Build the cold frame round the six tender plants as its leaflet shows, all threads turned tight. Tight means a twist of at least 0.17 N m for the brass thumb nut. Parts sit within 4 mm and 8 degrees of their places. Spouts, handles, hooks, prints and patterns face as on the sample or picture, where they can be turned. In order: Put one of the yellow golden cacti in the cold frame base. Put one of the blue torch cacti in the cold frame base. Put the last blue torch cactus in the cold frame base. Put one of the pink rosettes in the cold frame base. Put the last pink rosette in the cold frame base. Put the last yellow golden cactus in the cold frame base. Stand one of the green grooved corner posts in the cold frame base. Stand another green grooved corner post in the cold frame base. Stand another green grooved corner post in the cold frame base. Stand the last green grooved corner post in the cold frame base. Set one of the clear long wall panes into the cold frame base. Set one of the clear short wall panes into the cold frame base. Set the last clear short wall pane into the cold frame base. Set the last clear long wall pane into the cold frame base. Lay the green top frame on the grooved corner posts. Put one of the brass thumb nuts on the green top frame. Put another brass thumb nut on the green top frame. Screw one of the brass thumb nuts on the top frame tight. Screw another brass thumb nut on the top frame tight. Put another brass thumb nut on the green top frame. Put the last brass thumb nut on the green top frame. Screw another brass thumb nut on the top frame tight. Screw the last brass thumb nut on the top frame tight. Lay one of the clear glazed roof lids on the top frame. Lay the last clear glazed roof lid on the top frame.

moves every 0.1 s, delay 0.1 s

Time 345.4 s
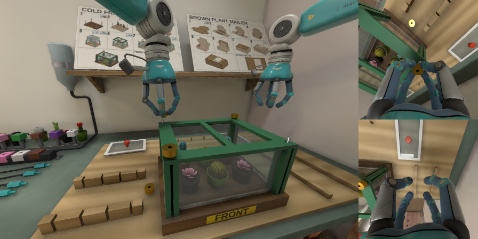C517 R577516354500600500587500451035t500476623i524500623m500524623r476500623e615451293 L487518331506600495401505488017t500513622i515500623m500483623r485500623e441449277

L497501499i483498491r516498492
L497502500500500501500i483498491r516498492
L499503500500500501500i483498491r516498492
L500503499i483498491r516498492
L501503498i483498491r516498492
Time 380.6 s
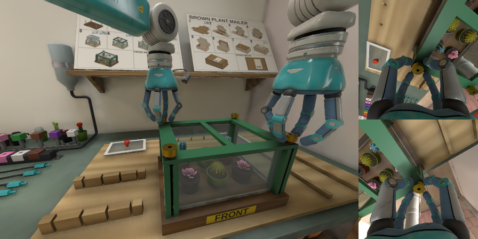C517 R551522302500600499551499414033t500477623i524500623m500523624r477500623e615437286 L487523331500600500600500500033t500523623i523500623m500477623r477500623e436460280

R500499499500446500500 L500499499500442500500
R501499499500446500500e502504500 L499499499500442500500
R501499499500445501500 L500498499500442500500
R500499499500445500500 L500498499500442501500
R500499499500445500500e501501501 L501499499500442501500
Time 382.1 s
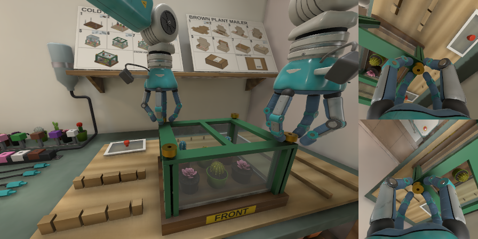C517 R551522302500600500458500591033t500477623i524500623m500523624r477500623e618443287 L486523331500600500400500491033t500523623i523500623m500477623r477500623e441451277

R500499499500445500500 L500499499500466500500
R501499500500449500500 L501499500500487500500
R500499499500468500500e499500501
R500498499500488500500
R500498499
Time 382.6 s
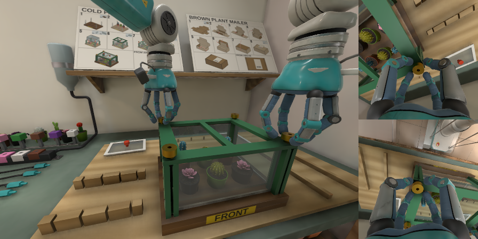C517 R551522302500600500406500534033t500477623i524500623m500523624r477500623e618445287 L486523331500600500413500451033t500523623i523500623m500477623r477500623e443450277

hold
R500499499500501500500t500503500i496500500m500495499r504500500 L500498499500501500500t500495500i496500500m500503500r505500500
R500499499500504500500t500504500m500494499r505500500 L500498499500504500500t500494500i495500500m500504500
R500499499500507500500t500504500i496500500 L500498499501506500500t500494500i495500500m500504500r506500500
R500499499500508500500t500504500i495500500m500495500r505500500 L500499499501508500500t500494500i495500500m500504501r506500500
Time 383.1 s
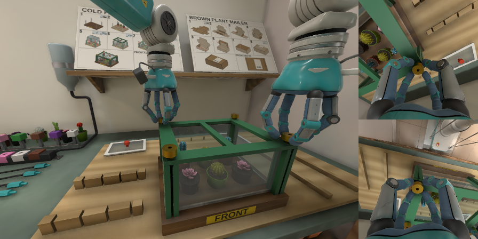C517 R551522302500600500407500537026t500480623i521500623m500519623r480500623e618444287 L486523331500600500411500455026t500518623i520500623m500479623r480500623e443450277

R500498499500509500500t500504500m500496500r505500500 L500498499500509500500t500494500i495500500m500504501r506500500
R500498499500515500500t500502500i495500500m500496500r501500500 L500499499500515500500t500499499i495500500m500505500r506500499
R500499499500523500500t500499500i495500500m500499500r500500499 L501499499500523500500i499500499r501500499
R500499499500537500500i495500500e497498500 L501499499500537500500t500493497i493500497m500507497r508500497
R500499499500550500500t500503499i496500498m500496498r506500498 L500499499500550500500t500489495i488500493m500511494r513500493
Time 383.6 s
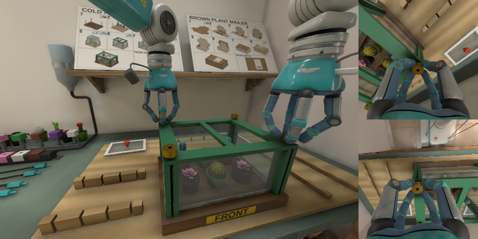C517 R551522302500600499423500564022t500481623i515500624m500516623r481500623e618444287 L486523331500600500401500485020t500517624i517500624m500483624r483500624e442450277

R501499500500556500500t500508497i492500495m500490495r512500495 L500498499500555500500t500489496i489500495m500510495r513500494
R501499500500558500500t500510496i488500493m500486494r516500494e498495499 L501498499500557500500m500510495
R500498499500558499500t500507497i490500495m500489495r512500495 L501498499500557500500t500491496
R500498498500558499500 L501498499500557500500
R500498498500558500500i490500495e499497499 L500498498500557500500i489501495m500511495e498504501
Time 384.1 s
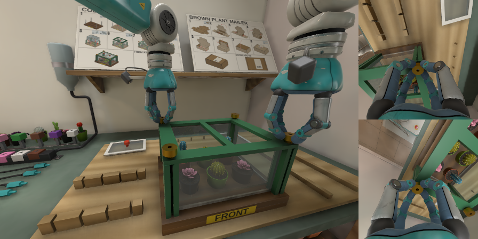C517 R551522302501600499516501599018t500483623i514500623m500515623r483500623e617442287 L486523331500600500436500577017t500515624i516500623m500484623r485500623e439454278

R500498498501558500500t500508497i489500494m500488494r514500494 L500498498500557500500
R500498498501558500500t500509496i487500493m500486493r515500493 L500498498500557500500
R499498498500558500500m500485492r516500492e497495500 L500498498500557500500t500490495i488501494m500511494r513501493
R499498498500558501500 L500498498500557499500t500491496i489501495m500510495r512501494
R499498498501558500500 L500498498500557499500t500490495i488501494m500511494r513501493
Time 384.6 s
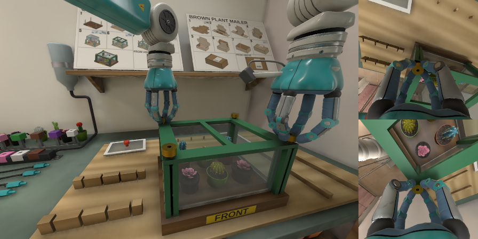C517 R551522302501600499594500533017t500484623i514500623m500515623r483500623e616440286 L486523331500600500535500594017t500515624i516500623m500484623r485500623e438457279

R499498498501558500500e498495499 L500498499500557500500i489501494m500511495r512501494
R498498498500558500500 L500498499500557500500t500491496i489501495m500510496r511501495
R498498498500558500500 L500498499500557500500i490501495r512501494
R498498498500558500500e497495500 L499498499500557500500i489501495m500510495r512501494
R498498499501558500500 L499498499500557500500i490501495r512501494
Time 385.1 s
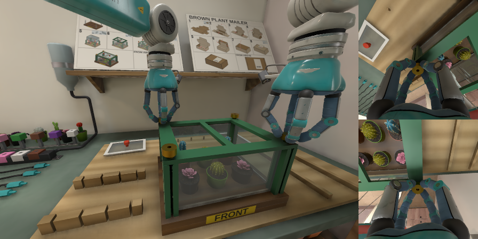C517 R552522302501600499574499432017t500484623i514500623m500515623r484500623e615439286 L486523331500600500599500515017t500514624i516500623m500483623r485500623e436460280

R498498499501558500500 L499498499500557499500i490501495r512501494
R498498499501558500500e496495499 L500498499500557500500i490501495r512501494
R498498499501558500500 L500498499500557500500i490501495r512501494
R498498500500558500500i486501493m501485492r515501492 L500498499500558500500i490501495r512501494
R498498500500558501500i486501492m502485492r515501492e495495500 L500498500500558499500i490501495r512501494
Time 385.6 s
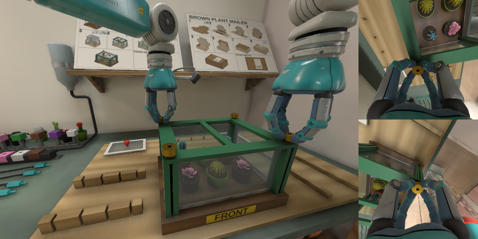C517 R552522302501600499476500403017t500484623i515500623m500514623r484500623e614436286 L486523331500600500562500421017t500514624i516500623m500483623r485500623e436463280

R498498500501558500500i486501492m502485492r515501492 L500498500500557499500i490501495r512501494
R498498500501558500500i486501493m502485493r515501493 L500498500501557500500t500490495i489502495m500511495r513502494
R499498500500558500500i486501493m502486492r515501492e496494499 L500498500501557500500t500489495i488502494m500512494r514502493
R499498500500554500500t500509495i486501493m502486492r515501492 L501498500500553500500t500488494i486502493m500514493r516502492
R499498500500534500500i487501493m502486492r515501492 L501498500500534500500i485502493r516502492
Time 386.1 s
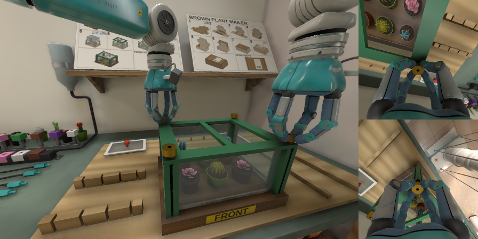C517 R551522302500600499406500465017t500484623i515500623m500514623r484500623e612433285 L486523331500600500472500404017t500515624i516500623m500484623r484500623e435465281

Ri487501493m502486493r515501492 Li485502493r516502492
R500498500501502500500i487501493m502486493r515501492 Li486502493r516502492
Ri487501493m502486492r515501492 Li486502493r516502492
R500498500500500500500i487501493m503486492r515501492 Li486502493r516502492
Ri486501493m503486492r515501492 Li486502493r516502492
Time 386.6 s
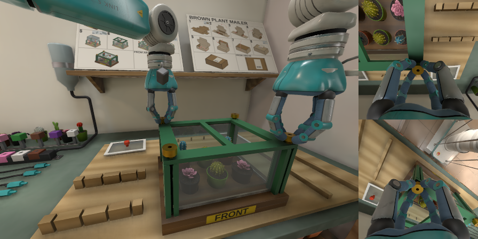C517 R551522302501600500400501495017t500483622i515500623m500514623r484500623e612433285 L486523331500600500444500417017t500515624i515500623m500484623r485500623e435466281

Ri486501493m503486493r515501493 Li486502493r516502492
Ri486501493m503486493r515501493 Li486502493r516502492
Ri486501493m503486493r515501493 Li486502493r516502492
Ri486501493m503486492r515501492 Li486502493r516502492
Ri486501493m503486492r515501492 Li486502493r516502492
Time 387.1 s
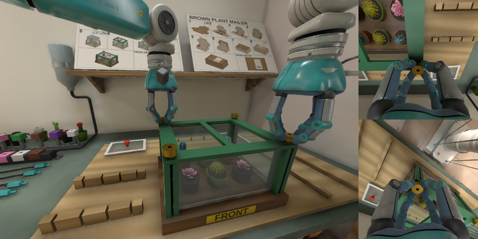C517 R551522302501600499400501495017t500483622i515500623m500514623r484500623e612433285 L486523331500600500444500417017t500515624i515500623m500484623r485500623e435466281

Rt501508496i488501494m503487493r514501493 Lt500489494i487502493m500512494r515502492
R500498500500497500500t500504498i494500497m501494497r506500497 L501498499500498500500t500495497i494501497m500506497r507501497
R500498500500494500500t500499500i501500500m500501500r499500500 L501498499500494500500t500501500i501500500m500499500r499500500
R500498500500489500500t500498500i502500500m500502500r498500500 L501498499500489500500t500502500i502500500m500498500r498500500
R500498500500484501500t500497500i503500500m500503500r497500500 L501498499500484500500t500503500i503500500m500497500r497500500
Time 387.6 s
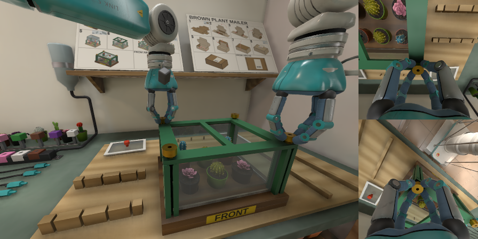C517 R551522302501600499401501489020t500482623i516500623m500515623r483500623e612433285 L486523331500600500449500414020t500516624i517500623m500483623r483500624e435465281

R500499499500470500500t500497500i503500500m500504500r496500500e501501500 L500498499500472500500t500503500i504500500m500496500r497500500
R500499499500454500500t500496500i506500500m500506500r495500500 L500499499500457500500t500507499i507500500m500494500r494500499e500494499
R500499499500445500500i505500500 L500499499500449500500i504500500m500496500
R501499499500442500500m500504500 L500498500501448500500t500503500i503500500r497500500
R501499499500441500500 L500499499500448500500r499500500
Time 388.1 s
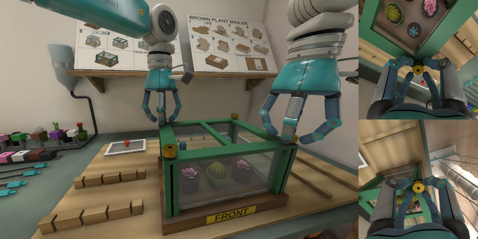C517 R551523302500600499434500425031t500477623i522500623m500521623r478500623e613434286 L486523331500600500516500401033t500523623i523500623m500477623r477500623e436464280

R500498499500442500500e503504500 L500499499500447500500
R500498499500442501500 L500499499500447500500
R501499499500441500500e502503500 L500498499500447500500
R501499499500441500500 L500498499500447500500
R500499499500442500500 L500499499500448501500
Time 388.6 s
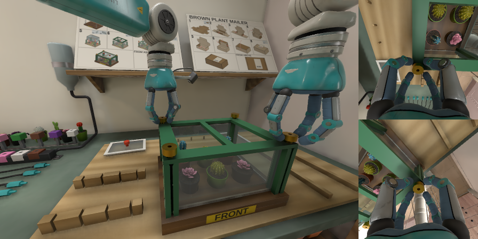C517 R551522302500600500536499407033t500477623i523500623m500523623r477500623e615437286 L486523331500600500591500458033t500523624i523500623m500477623r477500623e436462280

R500499499500442500500e502504501 L500498499500448500500
R501499499500442500500 L501498499500447500500
R500498499500441500500 L500498500500447500500
R500498499500442500500e501503501 L500499499500448500500
R500499499500459501500 L500499499500448501500
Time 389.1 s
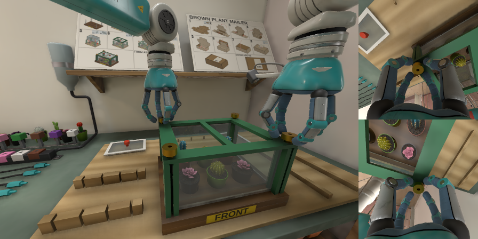C517 R551522302501600500597499477033t500477623i523500623m500523623r477500623e616439287 L487523331501600500590500543033t500523624i523500623m500477623r477500623e437459280

R500499499500482501500 L500498499500448501500
R501499499500496500500 L500499499500462500500
L500499499500483500500
hold
hold
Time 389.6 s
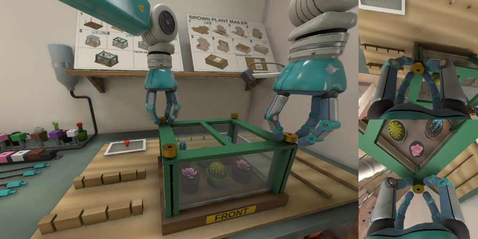C517 R552522302500600500599500514033t500477623i523500623m500523623r477500623e616440286 L486523331500600499539500592033t500523624i523500623m500477623r477500623e437458279

R500498499500504500500t500501500i498500500m500499500r501500500 L500498499501504500500t500497500i498500500m500502500r502500500
R500498499500507500500t500504500i495500500m500496500r505500500 L500498499501507500500t500494499i495500500m500505500r505500500
R500499499500508500500i495500500 L500498499500508500500t500494499i495500500
R500499499500509500500t500504500i495500500m500496500r505500500 L501499499500509500500t500494500i495500500m500505500r505500500
R500499499500515500500t500504500i495500500m500496500r505500500 L501499499500515500500t500495500i495500500m500505500r505500500
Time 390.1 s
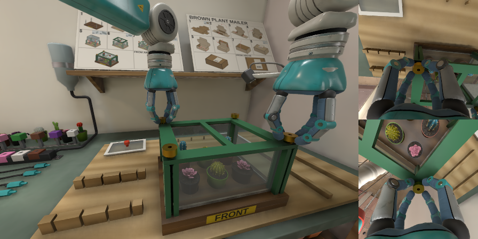C517 R552522302500600499600500505026t500480623i519500623m500520623r481500623e616440286 L486523331500600500547500588024t500518623i519500623m500481623r481500623e437458279

R500499499500522500500t500504500i495500500m500496500r505500500 L500499499500523500500t500501500i495500500m500505500r505500500
R500499499500531500500t500504500i494500500m500496500r505500500e498496499 L500499499500535500500i494500500m500506500r505500500
R500499499500539500500i500500499m500501500r500500499 L500499499500546500500t500495498i495500498m500505498r505500498
R500499499500543500500t500505497i490500495m500492496r510500495 L500499499500551500500t500488495i486500492m500513492r513500492
R500499499500544500500t500510494i481500489m500483491r518500490 L500499499500552500500t500483492i478500486m500521487r521500487
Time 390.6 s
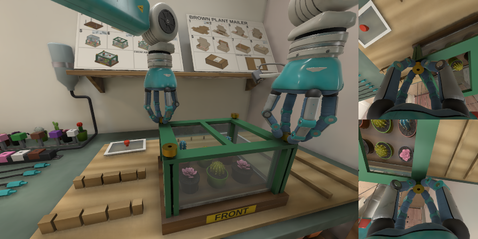C517 R552522302500600499591500460021t500484623i517500624m500518624r483500624e616439286 L486523331500600500585500553019t500517623i517500624m500484624r484500624e437459280

R500499499500544500500t500514491i475500485m500477486r524500486e497495500 L500499499500552500500t500483491i477500486m500523486r523500486
R500498499501543500500t500514492m500479488 L500498499500551500500r522500487
R500498499501538499500i477500486r522500487 L500498499500544500500m500522487
R500498499500533500500t500513493 L500498499500535500500
R500498499500530500500 L500498499500530500500
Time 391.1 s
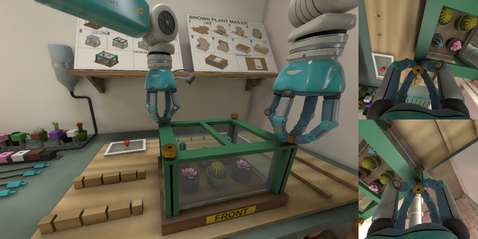C517 R552523302500600500536500407017t500485622i515500623m500516622r485500623e615437286 L486523331500600500594500466016t500515623i515500623m500485623r485500623e436462280

R500498499500528500500e498496499 L500498499500528500500
R500498499500521500500 L500498499500522500500
R500498499500514500500 L500498499500515500500
R500498499500511500500 L501498499500512500500
R500499499500498500500 L500498499500498500500i478499487r521499487
